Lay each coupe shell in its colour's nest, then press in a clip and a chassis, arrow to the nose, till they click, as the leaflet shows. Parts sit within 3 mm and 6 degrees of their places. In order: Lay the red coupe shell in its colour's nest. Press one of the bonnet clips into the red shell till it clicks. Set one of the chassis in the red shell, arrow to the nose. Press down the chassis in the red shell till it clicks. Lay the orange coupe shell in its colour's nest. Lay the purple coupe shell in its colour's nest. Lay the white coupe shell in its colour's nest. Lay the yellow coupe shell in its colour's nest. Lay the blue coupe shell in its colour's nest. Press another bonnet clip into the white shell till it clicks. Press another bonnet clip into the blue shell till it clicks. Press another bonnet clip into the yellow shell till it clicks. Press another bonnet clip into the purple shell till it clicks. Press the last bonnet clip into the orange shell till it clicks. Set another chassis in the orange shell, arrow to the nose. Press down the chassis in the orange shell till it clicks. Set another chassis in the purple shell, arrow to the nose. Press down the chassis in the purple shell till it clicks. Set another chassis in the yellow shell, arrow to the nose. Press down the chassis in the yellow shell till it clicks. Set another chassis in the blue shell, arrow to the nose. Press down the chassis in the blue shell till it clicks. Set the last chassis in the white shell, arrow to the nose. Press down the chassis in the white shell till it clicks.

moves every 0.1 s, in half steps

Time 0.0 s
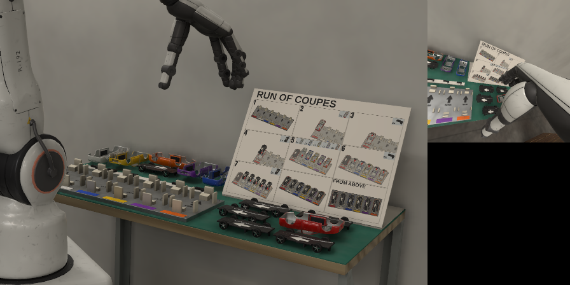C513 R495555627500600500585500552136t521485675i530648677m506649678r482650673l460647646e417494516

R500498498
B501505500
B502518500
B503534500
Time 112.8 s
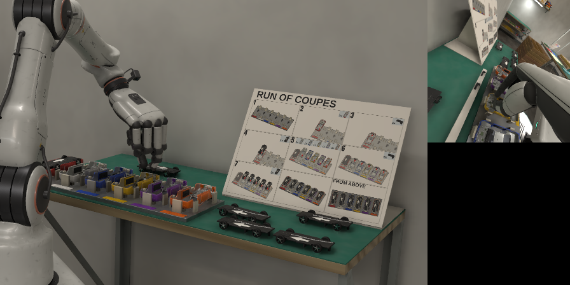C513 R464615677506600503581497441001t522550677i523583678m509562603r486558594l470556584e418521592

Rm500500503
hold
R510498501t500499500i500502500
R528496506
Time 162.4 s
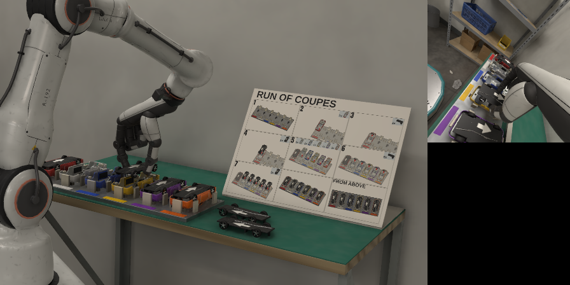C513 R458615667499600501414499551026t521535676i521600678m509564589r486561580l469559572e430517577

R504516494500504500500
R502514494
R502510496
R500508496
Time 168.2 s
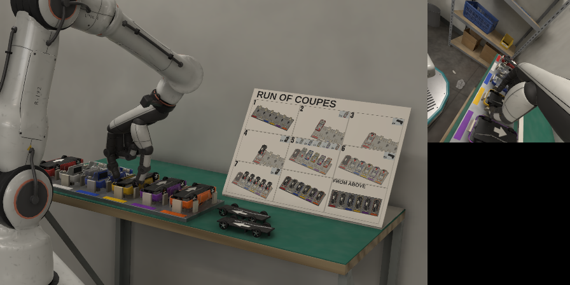C513 R454618657500600500415501552031t521530677i522604678m509562605r486557594l470555584e425515570

R487498513
R500498528
R517498541
R525500546
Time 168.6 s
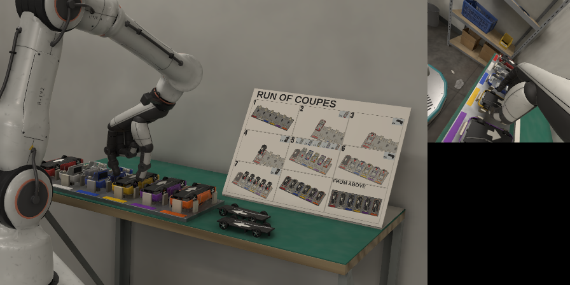C513 R454618663500600499415501552032t522530677i522604678m509562605r486557594l470555584e427516574

R529500546
R527498544
R526498540504500500500
R520500527
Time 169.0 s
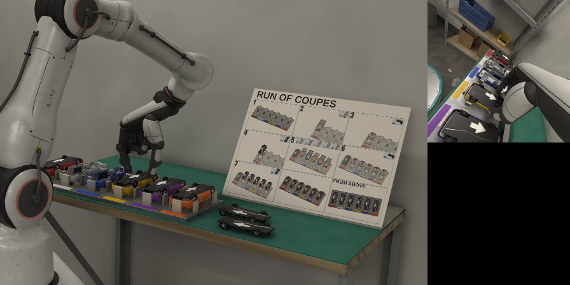C513 R460618673500600499415500552032t522530677i522604678m509562605r486557594l470555584e433520582

R515502515
R510500503
R510498497t499500500
R511498491
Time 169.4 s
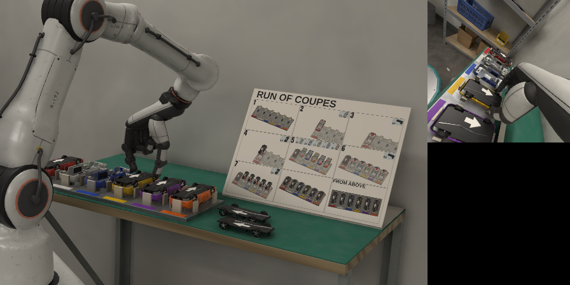C513 R463618675500600500415500552031t522530677i522604678m509562605r486557594l470555584e435521584

R509498491
R504498494i500499500
hold
hold
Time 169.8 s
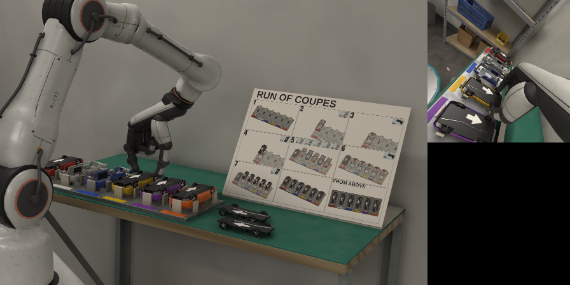C513 R464618675500600500415500552032t521530677i522604678m509562605r486557594l470555584e436521584

hold
R496494500i499498500
R494492502
R494492500
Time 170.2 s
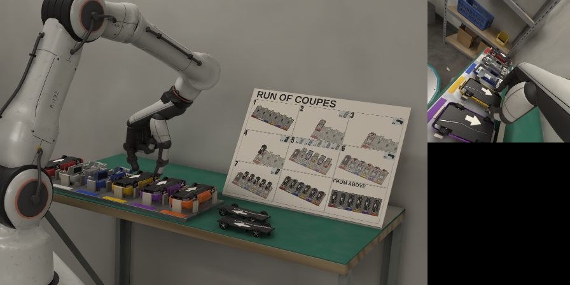C513 R463617675500600500415500552031t521530677i521603678m509562605r486557594l470555584e435521584

hold
hold
hold
R501480492498500498500
R503466480496500496500
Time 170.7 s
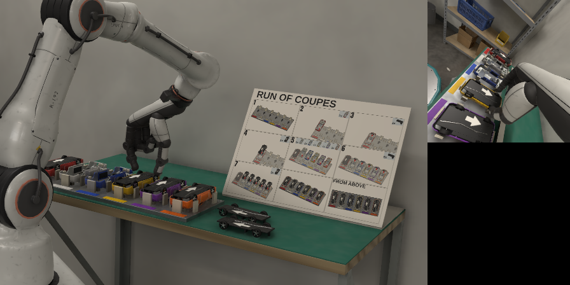C513 R463616675501600500415501552031t521530677i521603678m509562605r486557594l470555584e435520583

R507470454493500490500
R508488432489500485500
R508504442491500485500
R504514464495500492500
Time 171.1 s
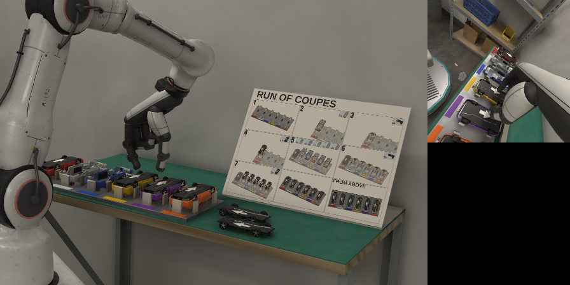C513 R465613664510599494415511552031t521530677i521603678m509562605r486557594l470555584e429517576

R503514484496500496500
hold
hold
hold
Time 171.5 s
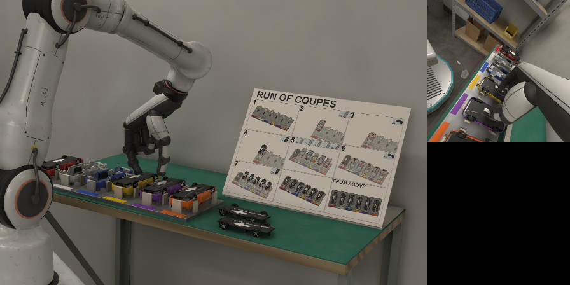C513 R466615662512599493416514552031t521530677i521603678m509562605r486557594l470555584e429516575

hold
R498502496
R498504496
R500508498
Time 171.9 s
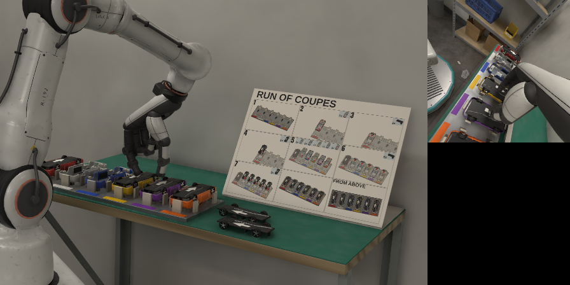C513 R466615662512599493416514552031t521530677i521603678m509562605r486557594l470555584e429516575

R500510498
R500510498
R500512498i500501500
R500516496
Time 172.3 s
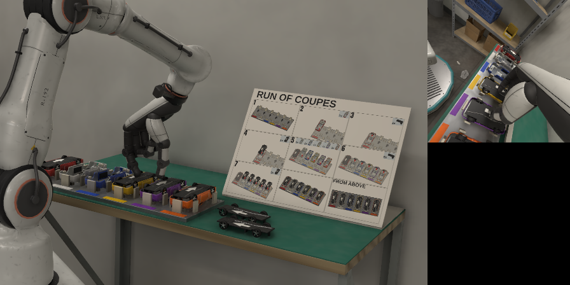C513 R465617662511599493416513552030t521530677i521601677m509562605r486557594l470555584e429517576

R502520496i500503500
R502524496i500504501
R502526494
R500500498500500500500i500506502
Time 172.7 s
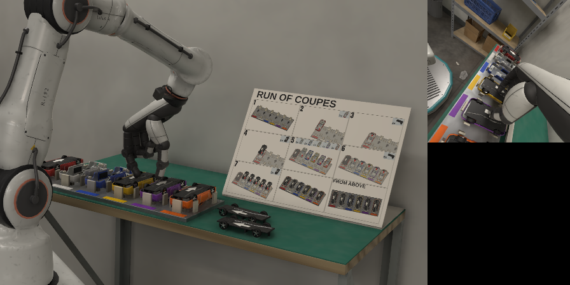C513 R465617662510599494415511552029t521530677i522599677m509562605r486557594l470555584e430517576

Ri500507502
R500502500i499506501
R500502498i499503500
hold
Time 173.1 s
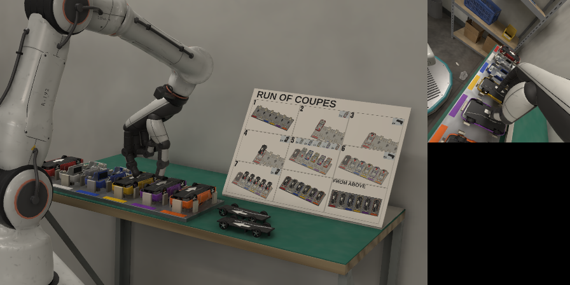C513 R465617662509599494415511552031t521530677i522604678m509562605r486557594l470555584e430517576

hold
R500488498
R500474498
R500476498i500499500
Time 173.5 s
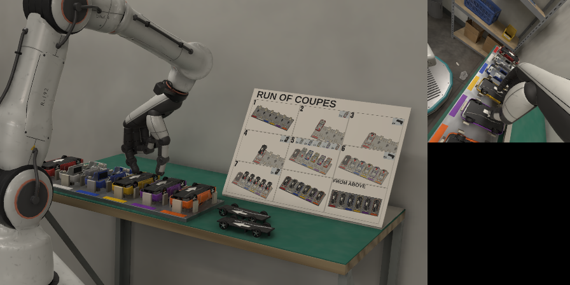C513 R465614662510599494415512552033t521530677i521606678m509562605r486557594l470555584e429517575

Ri500497500
hold
hold
R521498487500502500500t500497500i500502500
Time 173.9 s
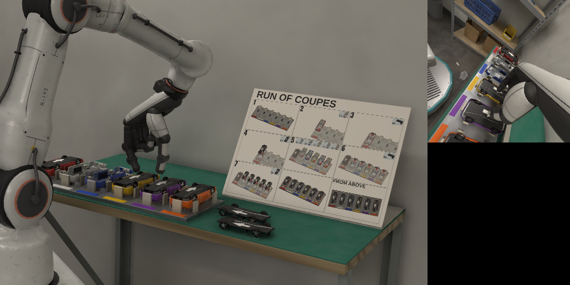C513 R465613662510599494416512552031t521530677i521604678m509562605r486557594l470555584e429516575

R546498475502508500500
R573500462504532500500
R587500455508556501500
R585500453510568501500
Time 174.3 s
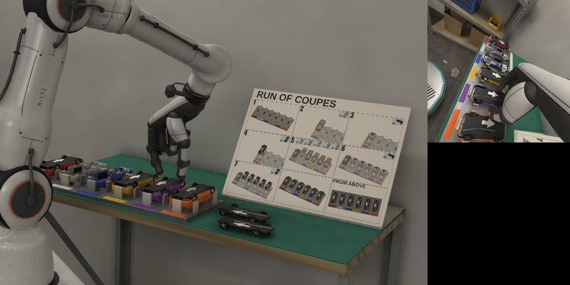C513 R482613654507600495434508575035t521527677i521606678m509562605r486557594l470555584e430516571

R577500457508572499500
R573498460508574499500
R570498464508576499500
R568498464506576498500
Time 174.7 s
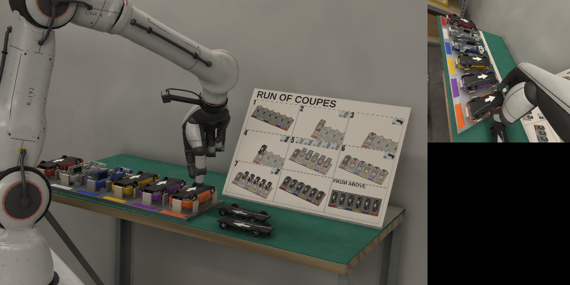C513 R497614647503600497485503599035t521527677i521606678m509562605r486557594l470555584e425514563

R566498464506574498500
R569498462506574498500
R573502460504574498500
R577514461504568498500
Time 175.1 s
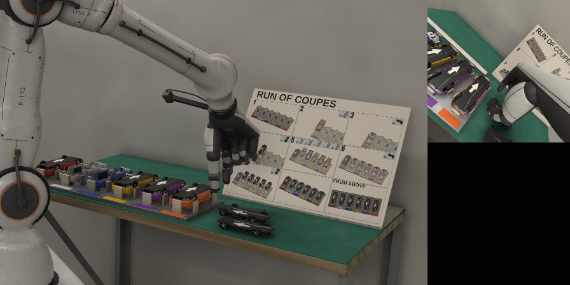C513 R513614639500600500539500592035t521527677i521606678m509562605r486557594l470555584e421513559

R574526463504560498500
R550538473502540498500
R521538487500518496500
R502524498498506496500
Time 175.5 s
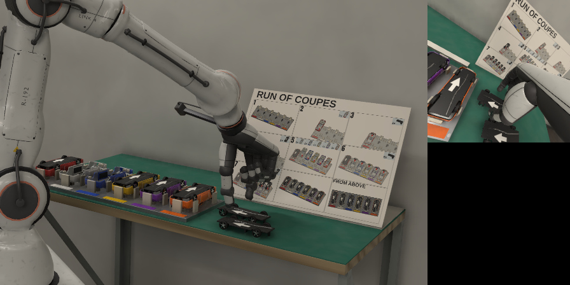C513 R522622634500600501561499579035t521527677i521606678m509562605r486557594l470555584e424513560

R498508500
hold
hold
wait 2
R498498500
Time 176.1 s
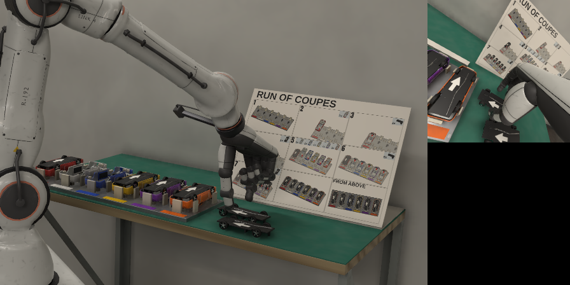C513 R522622634501600501561499579035t521527677i521606678m509562605r486557594l470555584e423513560

hold
hold
R500500500
hold
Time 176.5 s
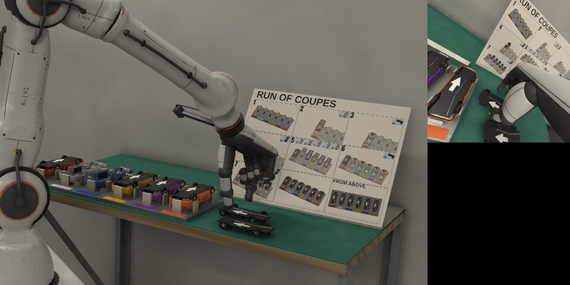C513 R522622635501600501561499579035t521527677i521606678m509562605r486557594l470555584e423513560

hold
R500508500500498500500
R500520500500496500500
R500524500500496500500
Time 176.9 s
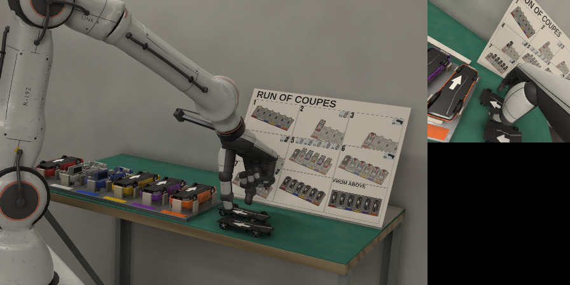C513 R522625635501600501559499580035t521527677i521606678m509562605r486557594l470555584e425514561

R500522500
R498518500
R498514500
hold
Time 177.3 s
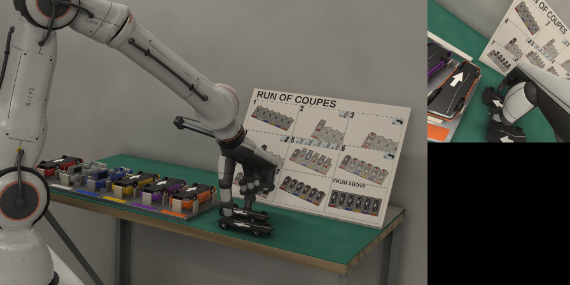C513 R522629635501600500559499581035t521527677i521606678m509562605r486557594l470555584e427514562

hold
hold
Rt500504500i500496500
Rt500509500i500491500
Rt500512500i500487500
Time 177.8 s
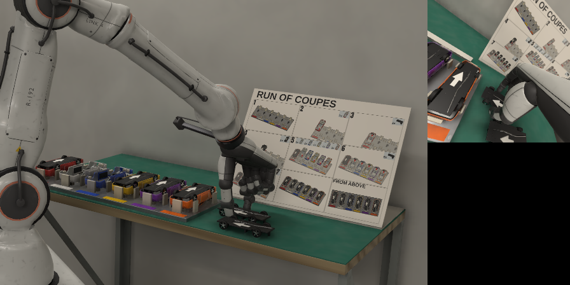C513 R522629635501600501559499581027t521532677i521600678m509562605r486557594l470555584e427514562

Rt500502500i500497500
Rt501507499i501493498m500500498r500500497l500500498
Rt502512497i502487496m500499495r500500496l501500496
Rt502515496i502486496r500500496
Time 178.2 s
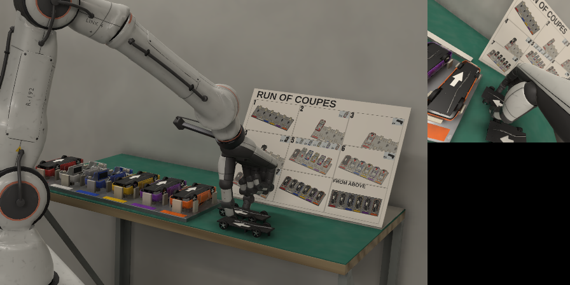C513 R522629635501600501559499581025t521533677i522598678m509561601r486557591l470555582e427514562

Rt502517497i502485497m500500495r500500496l501501496
R500496498t501516497m500500495r500500496l501501496
R498474498r500500496
R496450502m500500496r500501496l500501497
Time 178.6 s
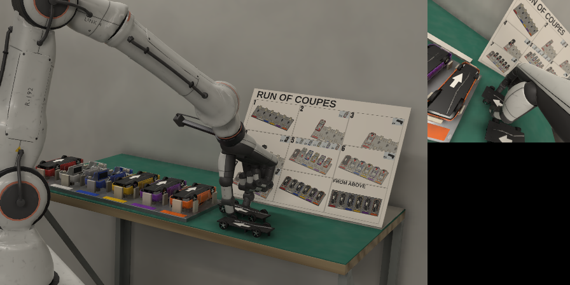C513 R522626635501600501559499581025t521534676i522598678m509561596r486557586l471556577e426514562

R481436509500510500500m500500496r500501496l500501497
R467438516500522502500
R459442521500526500500m500501497r499501497l500501497
R454464525498526500500
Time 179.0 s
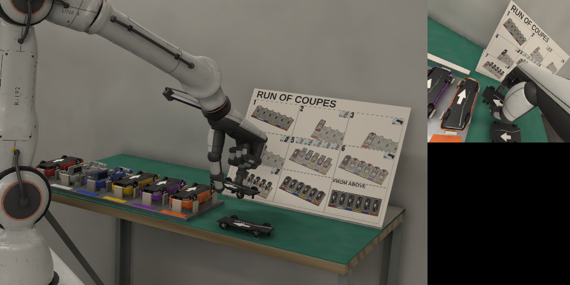C513 R515613639501600501571499571025t521534676i522598678m509562591r486558582l470558574e416513557

R452486527498526500500m500502498r499502498l500501498
R450498527500526500500
R450496527500526500500
R450496527500526502500m500501499r500502499l500501500
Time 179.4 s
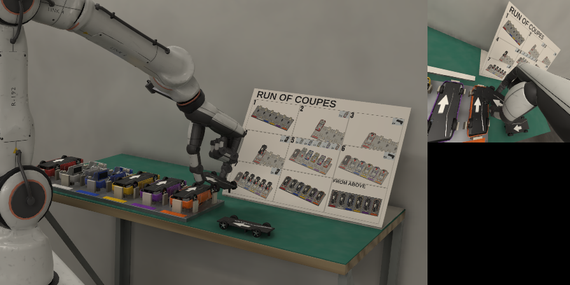C513 R505613644501600501582499557026t521534676i522598678m509563590r486559580l469559572e411513553

R452498527500528502500
R450500527500530500500
R450500529498532500500
R442500532498538502500
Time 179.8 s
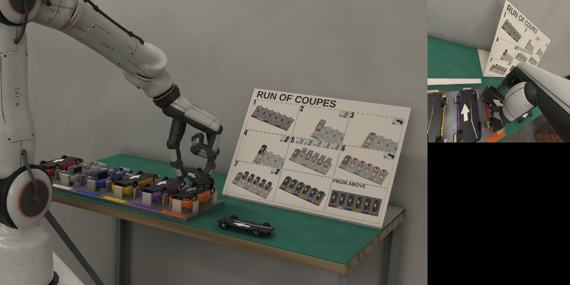C513 R493612651501600500594499534026t521534676i522598678m509564589r486561580l469560572e411513552

R425500541500550502500
R407498552500560500500
R396500560498564502500
R392502561498566504500
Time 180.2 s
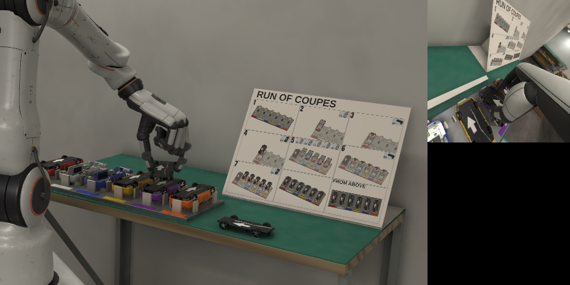C513 R473612663502600501599498489026t521534676i522598678m509564589r486561580l469560572e415513563

R390504561498562504500
R390504559498554504500
R394504557498542504500
R405506550498528506500
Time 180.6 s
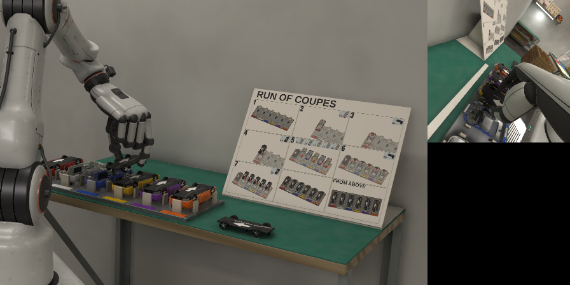C513 R450612675504600500588497453026t521534676i522598678m509564589r486561580l469560572e414518585

R429512538498514506500
R454516523
R479512509
hold
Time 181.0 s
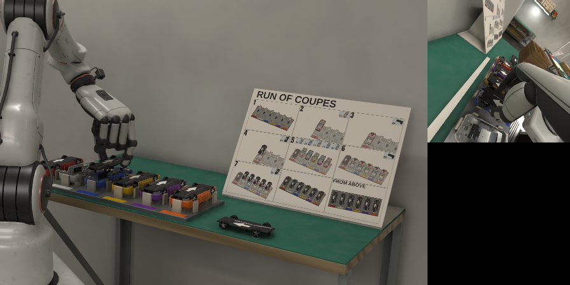C513 R441615680502600499586497450026t521534676i522598678m509564589r486561580l469560572e412521593

hold
hold
hold
R500506500500502502500
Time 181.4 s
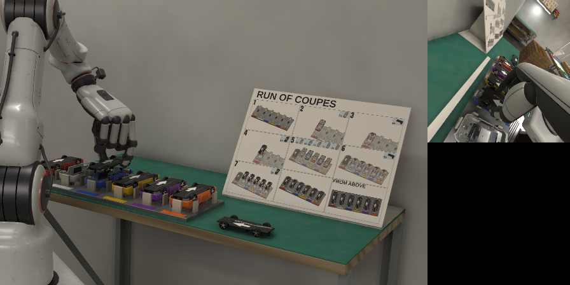C513 R441615680501600499587498450026t521534676i522598678m509564589r486561580l469560572e412521593

R502512502
R502516502500502500500
R500514500502502500500
R500512498
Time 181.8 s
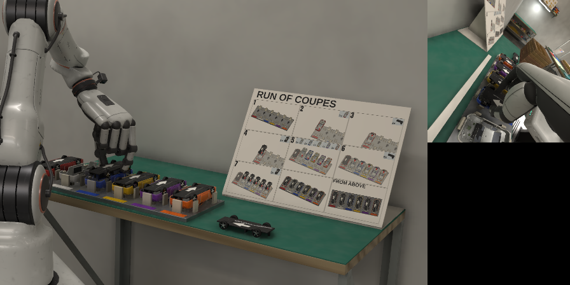C513 R442618681501600500586499448026t521534676i522598678m509564589r486561580l469560572e412522595

R500506498
R500502498
hold
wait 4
R502498496
